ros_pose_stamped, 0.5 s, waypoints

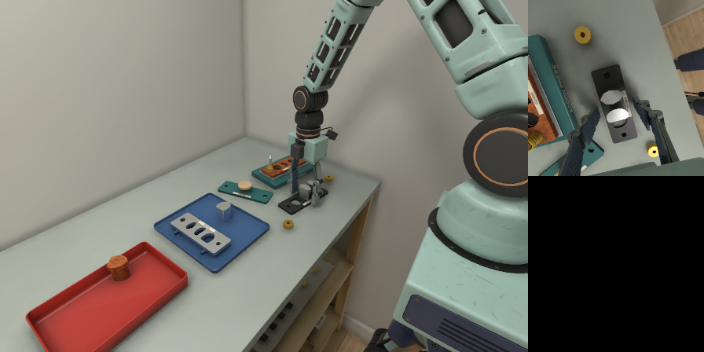R 430 -175 28, -4 0 -100, -98 19 4, 72. Base. Camera 98 471 514, 51 -68 -52, -80 -61 1
pose: {position: {x: 0.4302, y: -0.1748, z: 0.0284}, orientation: {x: 0.634, y: -0.773, z: -0.013, w: 0.014}}
gripper: {position: 0.0724}
base: {forward: 0.0000, left: 0.0000, turn_left: 0.000}

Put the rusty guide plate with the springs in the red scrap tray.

pose: {position: {x: 0.4683, y: -0.2008, z: 0.0794}, orientation: {x: 0.635, y: -0.773, z: -0.011, w: 0.011}}
gripper: {position: 0.0688}
base: {forward: -0.0001, left: -0.0002, turn_left: -0.001}
